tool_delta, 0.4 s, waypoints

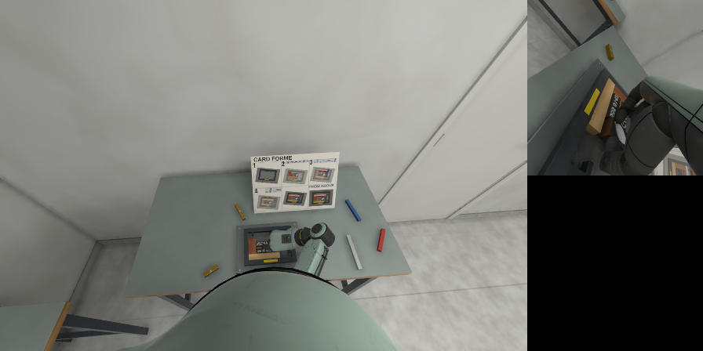R 54 904 345, -14 95 27, -99 -14 -4, 16, tips 22 32 129, 23 79 131, 8 54 76, -13 52 68. Base. Head 10 50. Camera 939, 0 77 64, 100 0 0

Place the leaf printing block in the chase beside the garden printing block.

R505504501500500500485t500505498i501493497m500500500r500500500 B500500500
